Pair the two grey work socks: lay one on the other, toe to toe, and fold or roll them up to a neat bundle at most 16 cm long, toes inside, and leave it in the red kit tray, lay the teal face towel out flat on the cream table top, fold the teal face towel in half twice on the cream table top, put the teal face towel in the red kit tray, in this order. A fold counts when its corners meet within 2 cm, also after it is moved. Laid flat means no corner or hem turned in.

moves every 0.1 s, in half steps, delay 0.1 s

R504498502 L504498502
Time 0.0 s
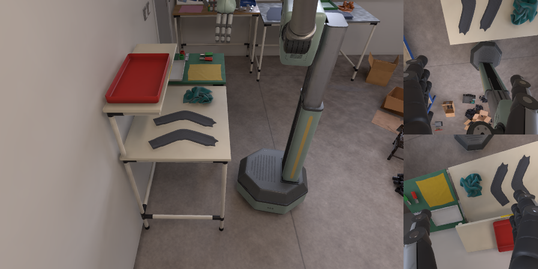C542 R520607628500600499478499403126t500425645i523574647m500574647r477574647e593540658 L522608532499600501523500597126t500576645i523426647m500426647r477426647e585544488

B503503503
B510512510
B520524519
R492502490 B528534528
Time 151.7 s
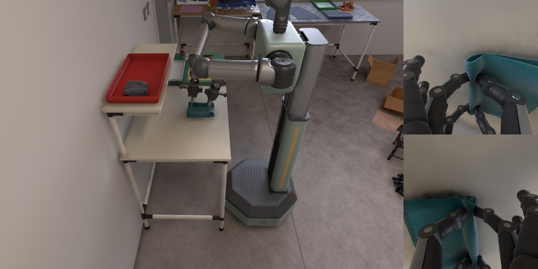C542 R478752606485598510506490599003t500488643i523578645m500509646r477577645e509638654 L505752605475590535486532406003t500516642i523422645m500495647r477422645e498645522

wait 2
Rt500518491i500502499m500471482r500503499 L502500500t500484493i500498499m500531479r500498499
R500496500t500504497i500511495m500489493r500512494 L502498502t500496498i500489494m500511491r500488494
R500494504t500487501i500518490m500513500r500517490 L502496504t500510502i500484491m500485499r500482489
R503494508t500481502i500517489m500521501r500520487 L503494506t500516503i500481488m500476500r500484490e500496504
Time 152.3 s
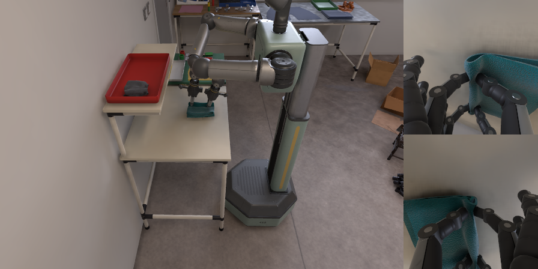C542 R478752607485598511505490599005t500486643i523584642m500510646r477584642e509637654 L505752605476590535486532406005t500516642i523417642m500493646r477415642e499645522

R503492508t500480502i500515489m500523501r500516489 L503492508t500517502i500484489m500474500r500488491e503494508
R503492508t500486501m500515501 L501490508t500516502m500483501r500490492
R503486508496500500500t500494500m500505500 L501486508492496501500t500512501i500495496m500494500e508506519
R503482506490498501500t500501500 L501482506482494504500t500504501e513508537
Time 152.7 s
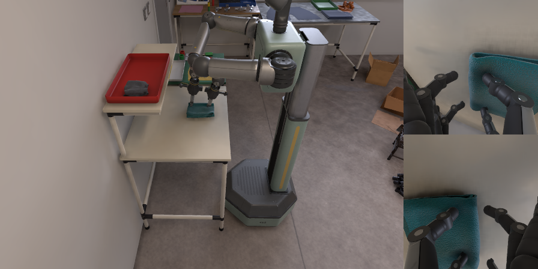C542 R478750609485598510506490599046t500468645i523602630m500531647r477602630e511636657 L505751607475591534487532406046t500532645i523398630m500469647r477400631e499645525

R503476506482498502500t500506499m500493499r500500499 L503476506472492505500t500494499m500508499r500501500e524502560
R504472504478496500500t500501500m500499500r500501499 L503472506464490505500t500498500m500501500r500500499e536494581
R504476502480496500500t500502500m500498500 L502476504468490505500t500496500m500502500r500499499e535496571
R502482498486498501500 L502480502478492504500t500494499i500501501m500509498r500500501e526508548
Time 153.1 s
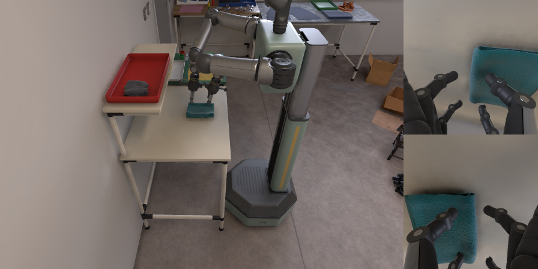C542 R478745610484599497503504600040t500470645i523603629m500528646r477600632e518634668 L505746608472595513492511401042t500532645i523398629m500472646r477399630e505644539

R502490496492500501500r500503497 L502490496488496503500t500499500i500500499m500501500r500499500e514514523
Lt500499500e505504508
Rr500503497 Lm500496501
Rt500499500 Li500496496
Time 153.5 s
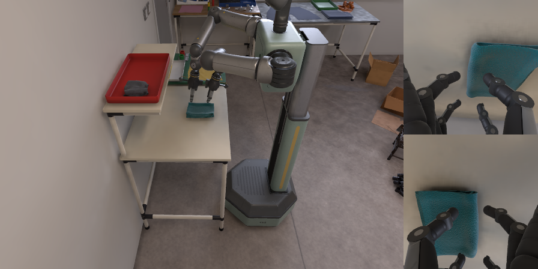C542 R478744609484598491503509600040t500471645i523603629m500528646r477600631e520635670 L505744608470595505495503400038t500529645i523400632m500474646r477397629e507646542

R502498500 Li500496496
R504504500 L502504498
R504512500 L502512496
R504524500 L504524496e502524500
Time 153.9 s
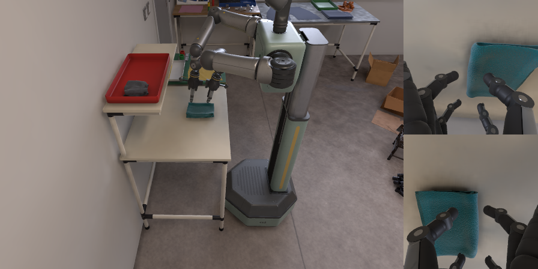C542 R478745610484598491503509600040t500470645i523603629m500528646r477600631e520635670 L505745608470595505494503400039t500530645i523401632m500473646r477397629e507646542

R504534500 L506532497e502534496
R506538499 L506536497e504536498
R506536501 L506536495i500496496e504532498
R506526499 L506528495e504524500
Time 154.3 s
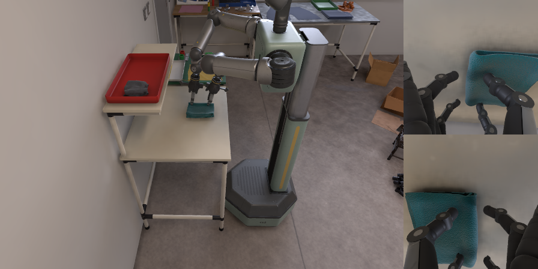C542 R479752610484598492503509600040t500470645i523603629m500528646r477600631e519640670 L506752608470595505495503400039t500529645i523401632m500473646r477397629e508653542

R504514500t500501500m500499500r500502498 L504516498t500499500i500496497m500501500e502516498
R504506496t500505500m500495500 L504508496502500500500t500496500m500504500
R501504494502500500500 L503506494504500500500
R501502494m500496500r500503497 L503506494t500497501m500504500
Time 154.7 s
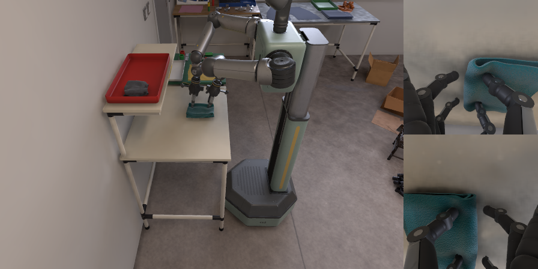C542 R479755610484598492503509600036t500472645i523603629m500526646r477599632e518641669 L506755607469595504494503400035t500527644i523399630m500475646r477397629e508655541

R501500494t500504500m500496500 L503506494506502497500t500497501m500504500
R502500496502500500500t500504500m500496500 L503506494t500497501m500504500
R501502494t500504500m500496500 L503506494506500499500t500497501m500504500
R501502494t500504500m500496500 L503508494506500499500t500497501m500504500
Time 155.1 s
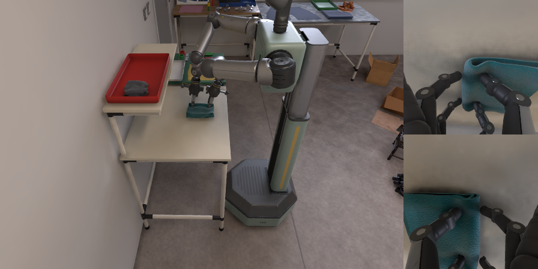C542 R479755609484598492503508600027t500476644i523603629m500521646r477599632e518641668 L506755606470595506493505400026t500523644i523398629m500479646r477397629e507655539

R501500494504500500500m500496500 L503508494t500497501m500504500
R501500494t500504500m500495500 L504506496506500497500t500497501m500504500
R501502494t500503501m500495500 L504508496506500497500t500497501m500505500
R502502496t500503501m500495500 L503508494506502499500t500497501m500505500
